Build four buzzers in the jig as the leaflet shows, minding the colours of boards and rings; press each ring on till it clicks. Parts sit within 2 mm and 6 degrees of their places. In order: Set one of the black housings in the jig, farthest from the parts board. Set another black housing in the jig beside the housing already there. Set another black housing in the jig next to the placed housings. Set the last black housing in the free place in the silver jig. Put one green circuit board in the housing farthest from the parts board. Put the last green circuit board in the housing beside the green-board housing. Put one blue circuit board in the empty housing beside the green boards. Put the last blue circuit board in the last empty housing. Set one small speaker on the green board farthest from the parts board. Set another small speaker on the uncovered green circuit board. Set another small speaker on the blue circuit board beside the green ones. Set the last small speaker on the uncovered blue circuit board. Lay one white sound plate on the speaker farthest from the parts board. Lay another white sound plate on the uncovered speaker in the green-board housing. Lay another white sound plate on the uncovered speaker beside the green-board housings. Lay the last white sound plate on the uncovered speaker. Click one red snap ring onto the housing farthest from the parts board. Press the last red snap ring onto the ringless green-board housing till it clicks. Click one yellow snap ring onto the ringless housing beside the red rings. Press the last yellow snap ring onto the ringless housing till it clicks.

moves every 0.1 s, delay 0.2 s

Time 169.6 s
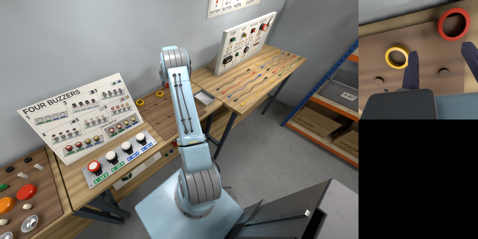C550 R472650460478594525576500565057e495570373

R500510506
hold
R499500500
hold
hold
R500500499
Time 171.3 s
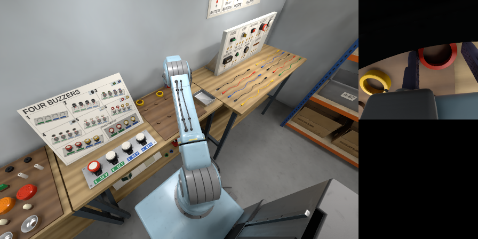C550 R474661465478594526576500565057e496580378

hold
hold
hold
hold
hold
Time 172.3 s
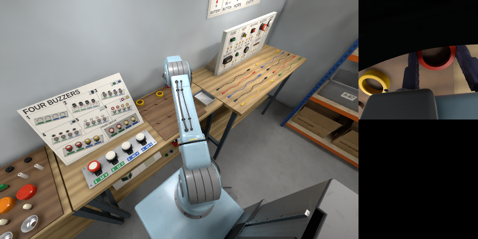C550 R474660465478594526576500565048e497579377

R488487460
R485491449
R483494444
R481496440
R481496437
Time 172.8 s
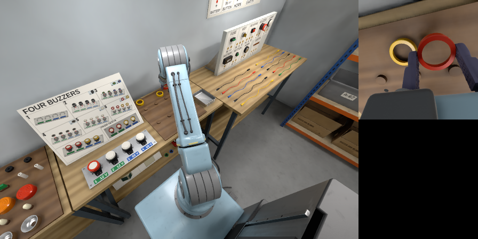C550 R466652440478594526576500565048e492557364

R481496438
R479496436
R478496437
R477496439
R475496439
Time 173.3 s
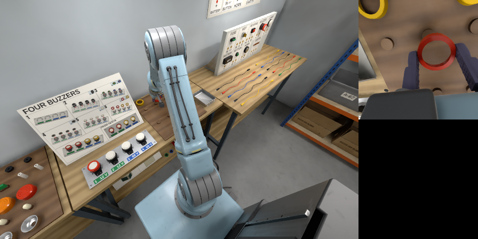C550 R457649409478594526576500565048e487540346

R474495439
R473495440
R473496442
R472496442
R472496446
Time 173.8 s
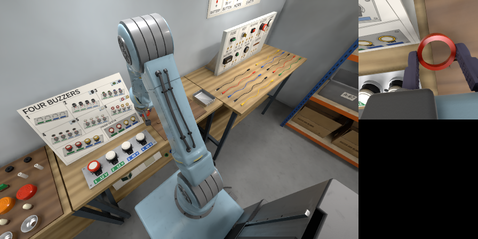C550 R441647373478594526576500565048e479530326

R472496449e480494460
R473497452499500499500e482496462
R474497453e484498462
R473497454500500500500e486499461
R472496453e487500460
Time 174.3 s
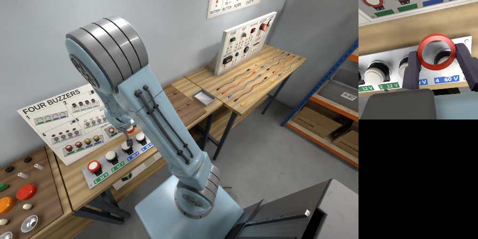C550 R426645346478594525576500565048e468527305

R473497453e489501461
R472497452
R478503462
R487512477
R494513491
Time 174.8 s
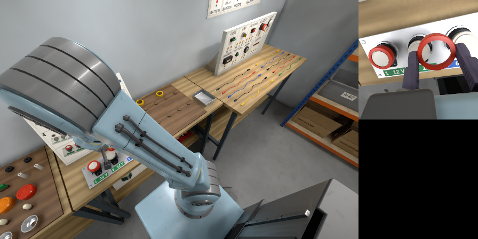C550 R413645323478594525576500565048e462529284

R498506498
hold
hold
hold
hold
hold
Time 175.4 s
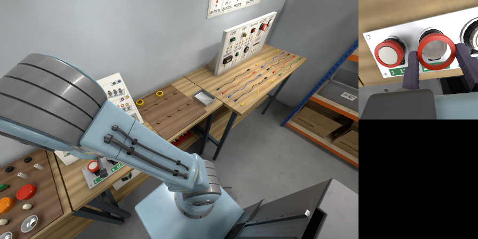C550 R412647322478594525576501565048e459531283

R500501500
R500503499
R500505499
R500505500
R500505500
R500505500
R500506500
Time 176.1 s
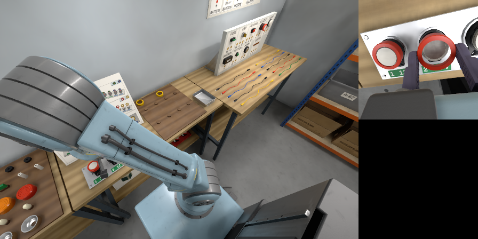C550 R412650321478594525576501565048e457532283

R501505500
R501504500
R500504500
R500504500
R500503500
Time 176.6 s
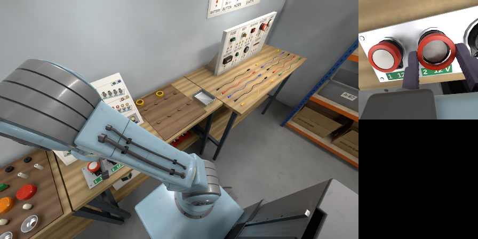C550 R412652322478594525576501565048e455533284

R500503500
R500504500
R500500500
hold
hold
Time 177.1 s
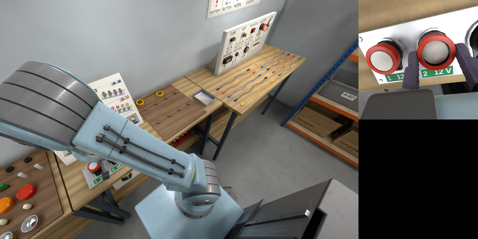C550 R412653321478594525576501565048e455534284

hold
hold
hold
R500501499
R500502499
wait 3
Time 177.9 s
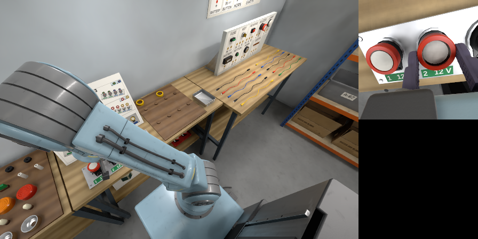C550 R412653321478594525576500565048e454534284

R500496500
R500490500
R500486500
R500486500
R500492500
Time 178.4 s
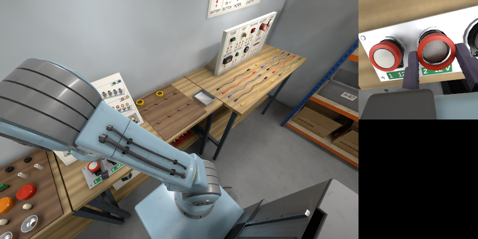C550 R412649321478594525576501565048e457532283

hold
hold
R500500500
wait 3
R500501500
R499503499
R499505499
R500506500
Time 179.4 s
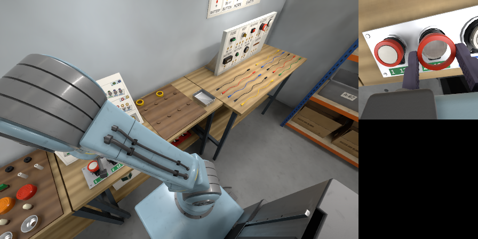C550 R412648321478594525576501565048e458531283

R500506500
R500505500
R500505500
R500505500
R500504500
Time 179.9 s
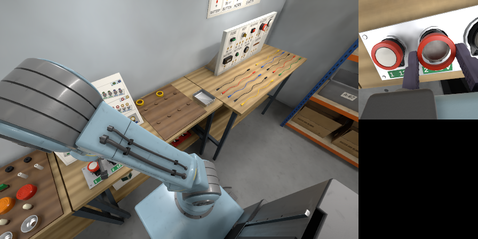C550 R412651321478594525576501565048e456532283

R501503500
R501504500
R500500500
hold
hold
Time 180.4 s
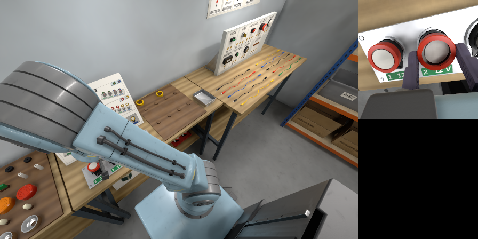C550 R412652321478594526576500565048e455533283

hold
hold
hold
R500501500
R500502500
hold
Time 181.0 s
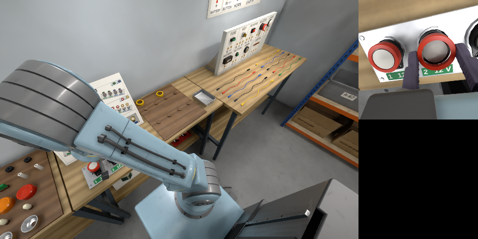C550 R412652321478594525576501565048e455533284

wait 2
R500501500
R500503500
R500504500
R500504500
R500503500
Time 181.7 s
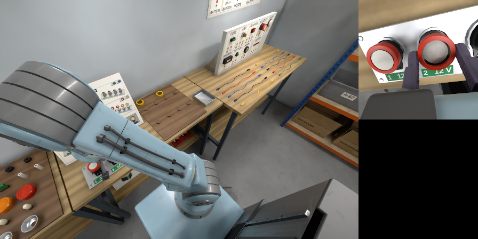C550 R412653321478594525576501565048e454534284

R500502500
hold
hold
hold
R500504500
R500508500
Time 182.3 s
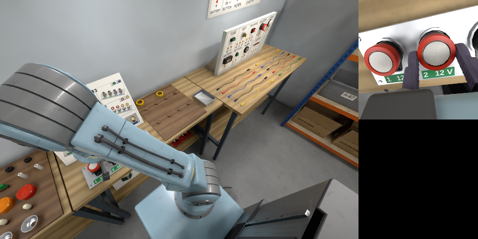C550 R412655321478594525576501565048e453534285

R500511500
R500514500
hold
R500513499
hold
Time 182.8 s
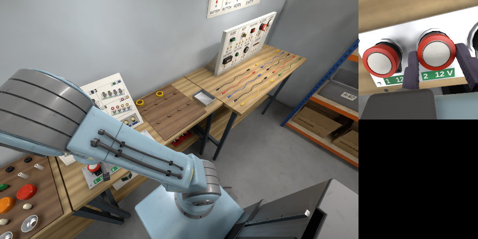C550 R412655322478594527576499565048e452536283

hold
R500506500
R500501500
R500500500
R500500500
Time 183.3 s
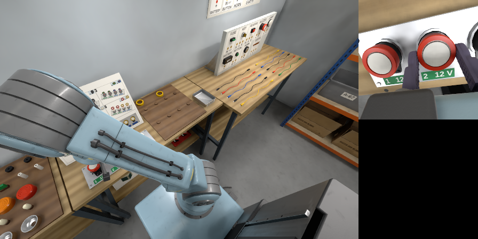C550 R412655321478594526576500565048e453535284

hold
hold
R500500500499500500510
R500500500499500500506
R500500500500500500500
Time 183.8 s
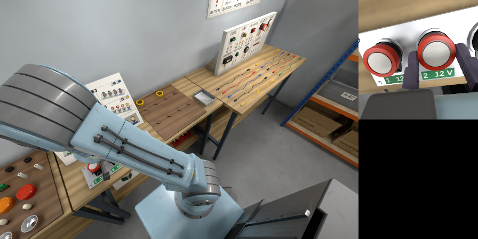C550 R412655321478594525576501565050e453535285

hold
hold
hold
R499500499
R498497499
R499488499
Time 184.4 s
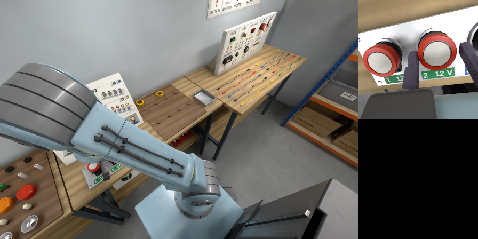C550 R412655321478594525576501565054e453535285

R501479502
R508477512499499499500
R515481524498498498500
R523490537498498497500e518491532
R529499545498497497503e513496538
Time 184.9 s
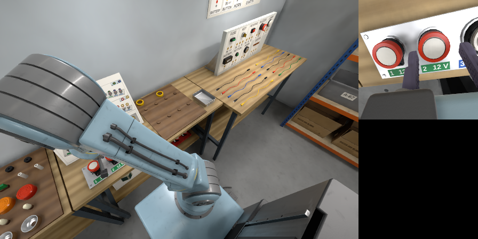C550 R415646326479595523575500566054e462529288

R532503549497497497503e512499540
R533502551496496497500e511501539
R532502551497496497500e512503539
R530503551497496496500
R529503552497496496500
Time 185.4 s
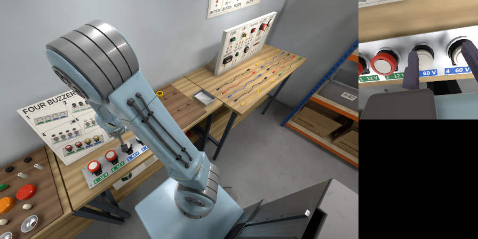C550 R432646353483597517571500571057e469528309

R528503554497496496500
R526503555497496496500
R524503557497496496500
R522503558497497497500
R520502558497497497500
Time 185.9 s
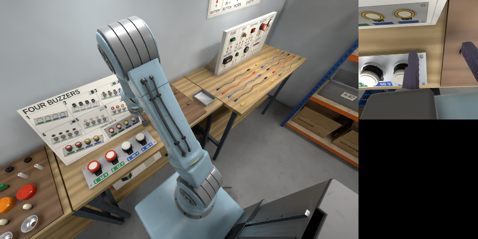C550 R446647380489599511566499575057e474534330

R518502558497497497500
R516503559498497497500
R514503559498497497500
R511503559497497496500e499536535
R510503557497496496500e498541535
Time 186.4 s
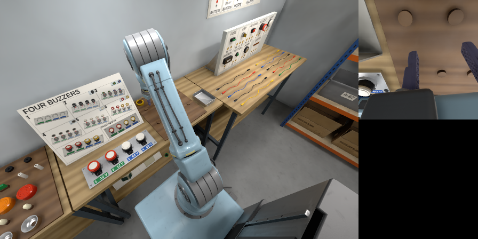C550 R457649415495600504560500580057e477548351

R508504551498497497500
R506509536499498498500
R502515520
R500512507
hold
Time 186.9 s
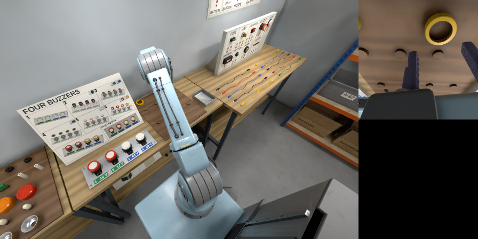C550 R460652437501600499556500583057e477568366

hold
hold
hold
R500507500
R500514500
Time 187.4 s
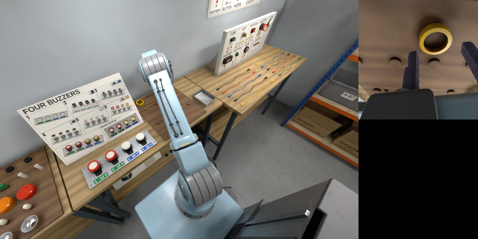C550 R460654438500600500556500583057e477568366

R500517500
R500514501
R500508501
R501503502
hold
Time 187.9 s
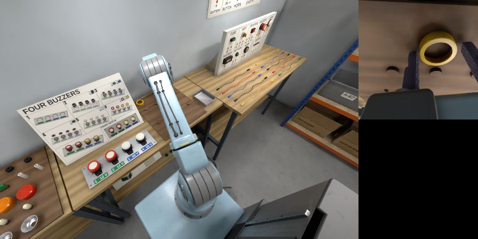C550 R460661438500600500557500582057e476572368

hold
R500500500500500500479
hold
hold
hold
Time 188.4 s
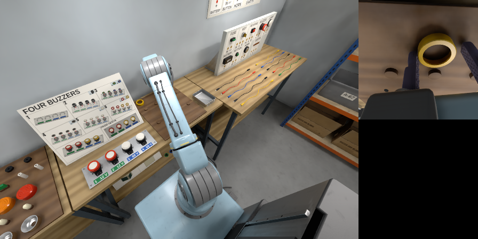C550 R461661439500600500557500582048e477572368

hold
hold
hold
hold
R500489498
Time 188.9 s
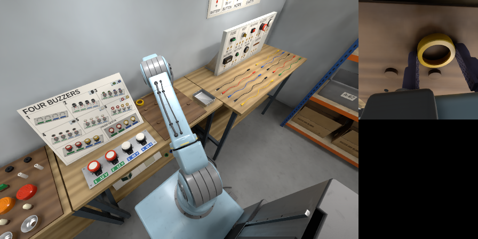C550 R461661439500600500557500582047e477572368

R499478492
R496477475500502500500
R493485457500503500500
R491490445500504500500
R490492439499504500500
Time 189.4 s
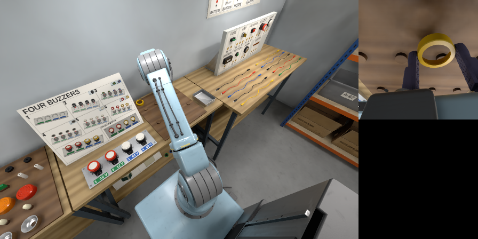C550 R459652425500600501559500581047e476560360

R488494437499504500500
R486494437500504500500
R484493437500505499500
R482493438499504499500
R481494439499504500500
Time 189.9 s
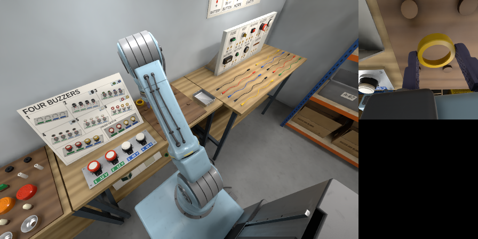C550 R451649391500600501566499575047e472541339

R480494439499504500500e490482459
R478494441499504500500
R475494442500504499500
R474494443500504499500
R473494443500504500500
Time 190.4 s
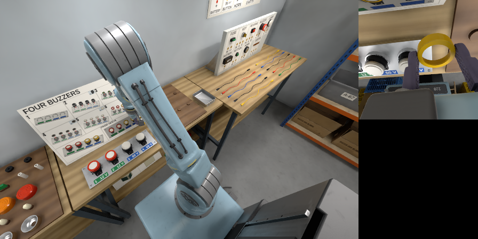C550 R439646358500600500572500570047e467532317

R474495447499504500500
R476497454499504500500
R483506470
R492513485
R498510495
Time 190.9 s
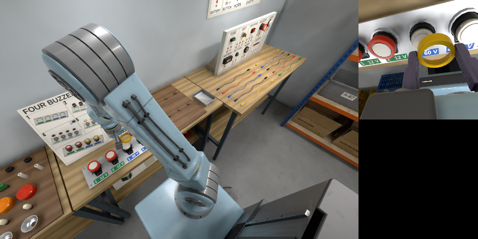C550 R428646335500600499576500565047e464529302

hold
R500500500
hold
hold
R500500501
hold
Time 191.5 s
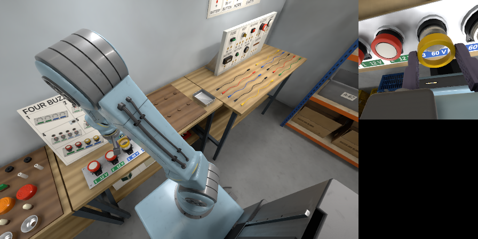C550 R427647335500600499576500565047e462530302

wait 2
R500502500
R500504500
R500505500
R500505500
R500505500
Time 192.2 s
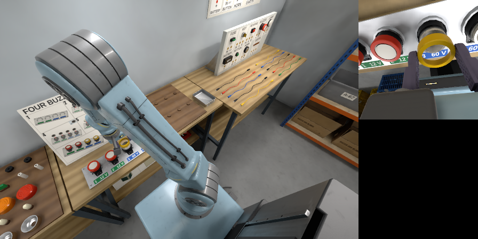C550 R427649335500600499576500565047e461531302

R500505500
R500505500
R500505500
R500504500
R500504500
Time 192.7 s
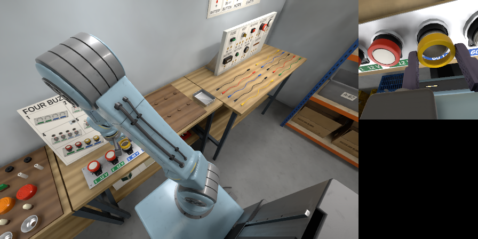C550 R427652335500600499576500565047e459532304

R500504500
R500500500
hold
hold
hold
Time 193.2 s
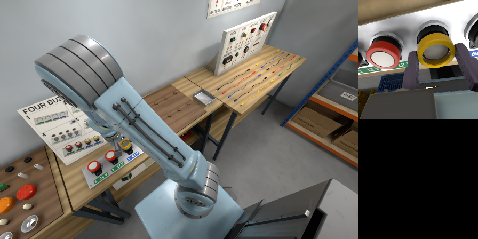C550 R427652335500600499576500565047e459533304

hold
hold
R501495500
R501490500
R500489500
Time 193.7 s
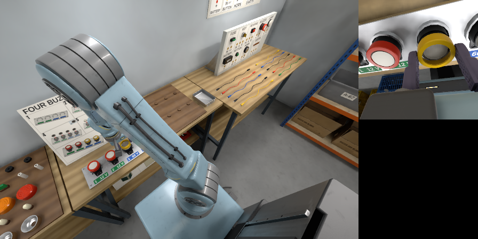C550 R428651335500600499576500565047e460532303

R499491500
R500494500
hold
hold
hold
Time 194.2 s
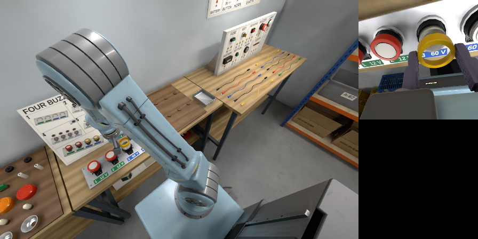C550 R428647335500600499576500565047e462530302

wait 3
R499501500
R499503500501500501500
R500505500502500501500
R501506499
R500506500
R500506500
R500505500
